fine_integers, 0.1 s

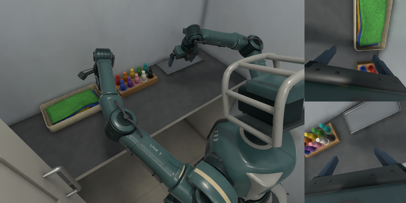R 507 -213 185, 35 -14 -92, -40 -92 -1, 110. L 647 189 155, 23 14 -96, 91 -39 16, 110. Base. Camera 19 441 781, 49 -45 -75, -69 -72 -2
50720,-21331,18514,29511,-6161,5856,11000,64728,18907,15453,25716,17325,4309,11000,0,0,0

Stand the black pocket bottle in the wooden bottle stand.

done
